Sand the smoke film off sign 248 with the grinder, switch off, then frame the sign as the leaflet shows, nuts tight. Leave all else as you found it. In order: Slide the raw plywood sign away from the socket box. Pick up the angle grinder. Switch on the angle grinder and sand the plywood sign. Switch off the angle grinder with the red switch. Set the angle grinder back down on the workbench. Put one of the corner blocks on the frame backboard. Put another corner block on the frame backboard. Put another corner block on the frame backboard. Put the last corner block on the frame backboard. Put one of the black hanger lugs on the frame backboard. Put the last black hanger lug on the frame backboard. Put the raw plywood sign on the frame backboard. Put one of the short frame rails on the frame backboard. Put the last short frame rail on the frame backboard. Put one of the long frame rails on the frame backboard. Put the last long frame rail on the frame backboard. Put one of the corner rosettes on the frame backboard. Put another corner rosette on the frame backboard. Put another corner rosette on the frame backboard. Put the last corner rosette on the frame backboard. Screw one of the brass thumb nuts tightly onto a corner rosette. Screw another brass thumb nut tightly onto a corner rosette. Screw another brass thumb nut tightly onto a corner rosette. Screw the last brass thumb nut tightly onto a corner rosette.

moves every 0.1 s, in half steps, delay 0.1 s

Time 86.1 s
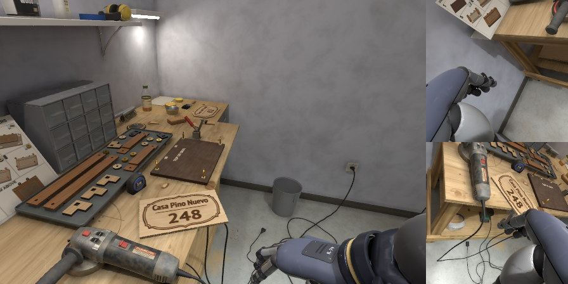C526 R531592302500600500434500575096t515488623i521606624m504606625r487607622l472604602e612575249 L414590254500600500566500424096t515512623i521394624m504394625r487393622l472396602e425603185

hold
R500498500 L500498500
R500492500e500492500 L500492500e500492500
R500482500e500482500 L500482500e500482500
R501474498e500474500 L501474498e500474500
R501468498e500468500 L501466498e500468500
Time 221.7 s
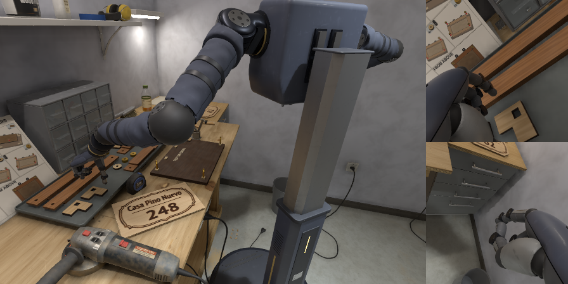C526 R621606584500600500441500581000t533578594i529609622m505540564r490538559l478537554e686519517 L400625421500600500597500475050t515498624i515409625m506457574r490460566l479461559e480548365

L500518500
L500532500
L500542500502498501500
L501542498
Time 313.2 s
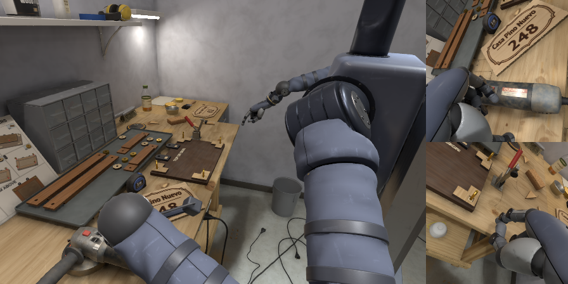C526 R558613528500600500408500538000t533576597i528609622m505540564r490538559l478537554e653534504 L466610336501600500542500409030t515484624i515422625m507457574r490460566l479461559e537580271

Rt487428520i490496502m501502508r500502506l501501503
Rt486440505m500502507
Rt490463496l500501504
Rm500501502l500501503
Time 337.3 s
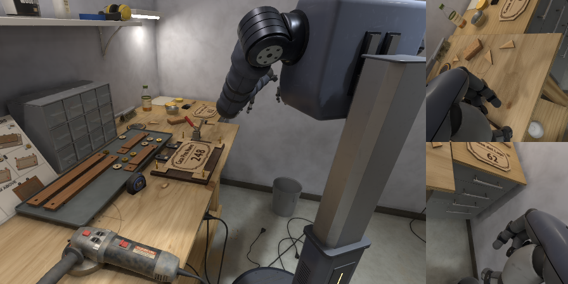C526 R598598589506600505436500577017t515524625i515569626m506544574r491540566l479539560e671535508 L540597543496600495565499424017t515476624i515431625m507456575r490459566l478460559e516568459

B548504574
L497500497 B545503567
R499498496 B541503561
B536502555
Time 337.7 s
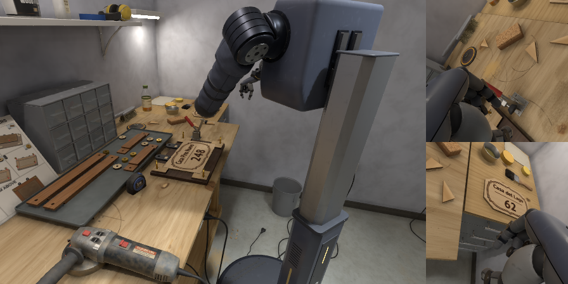C526 R548599606505600506420500560017t515524625i515569626m506544574r491540566l479539560e637535544 L501598548497600494580499440017t515476624i515431625m507456575r490459566l478460559e497568461

R504496495 L504496495 B530502545
L505496498 B524501535
B516501524
R507498498 L506498500 B508501512
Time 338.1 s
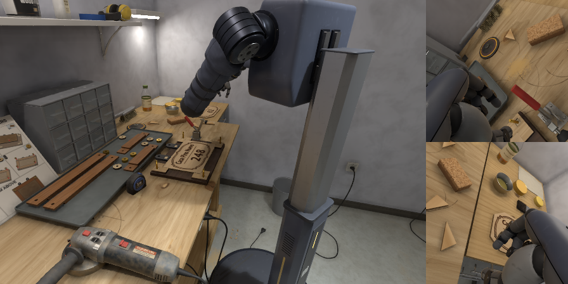C526 R517598610504600507413500549017t515524625i515569626m506544574r491540566l479539560e611535562 L478598547498600494587499451017t515476624i515431625m507456575r490459566l478460559e485568460

R509496499
hold
hold
hold
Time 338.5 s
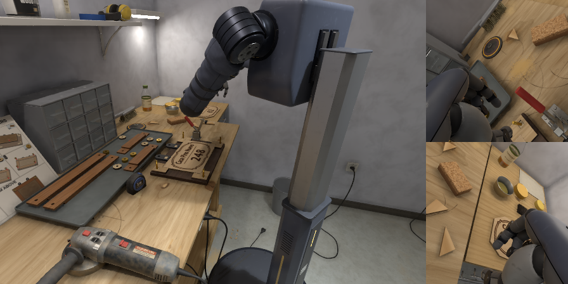C526 R516598610504600507412500548017t515524625i515569626m506544574r491540566l479539560e607535565 L478597546498600494588499452017t515476624i515431625m507456575r490459566l478460559e483567460

hold
hold
hold
hold
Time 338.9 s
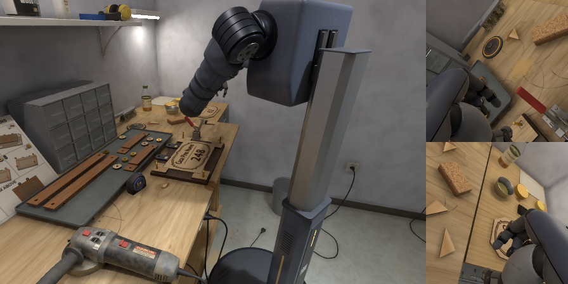C526 R515598611504600507412500548017t515524625i515569626m506544574r491540566l479539560e607535565 L477598547498600494588499452017t515476624i515431625m507456575r490459566l478460559e483568460

L503498499
B500500500
Lt500501501i500497501m499500501
Lt500510502i500491501m499500512
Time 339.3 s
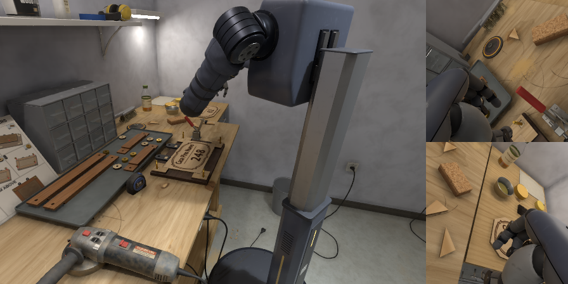C526 R516598610504600507412500548017t515524625i515569626m506544574r491540566l479539560e607535565 L477597546498600494588499452017t515476624i515431626m507456575r490459566l478460559e483567460

Lt500519502i503478502m498485536
Lt500529499i506475500m498456547
Lt501524498i506478498m500445536
Lt500516497i506485497m502458515
